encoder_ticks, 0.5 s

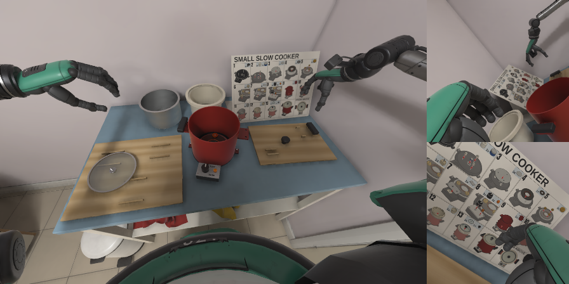R joints 56 87 -51 102 75 -57 23, 500 -455 195, 0 0 -100, 100 -9 0, 88, tips 15 -5 124, 24 98 125, 6 98 125, -10 40 66, -22 40 59. L joints 26 35 10 109 101 -86 -43, 451 205 293, 20 -55 -81, -26 77 -59, 40, tips 15 -19 124, 20 -74 125, 4 -74 125, -12 -75 122, -27 -77 109. Torso joints 315. Base. Head -9 48. Camera 102 -12 514, 61 -10 -79, -16 -99 1
2688,3036,1467,3203,2903,1396,2305,88,15,-5,124,24,98,125,6,98,125,-10,40,66,-22,40,59,2343,2447,2167,3284,3193,1068,1564,40,15,-19,124,20,-74,125,4,-74,125,-12,-75,122,-27,-77,109,315,0,0,2048,1945,2599

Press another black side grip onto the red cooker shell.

2651,3025,1465,2980,3063,1465,2015,89,15,-5,124,24,98,125,6,99,125,-10,40,66,-22,40,59,2343,2447,2166,3283,3193,1068,1564,40,15,-18,124,20,-73,125,4,-74,125,-12,-75,122,-27,-77,109,315,0,0,2048,1945,2599
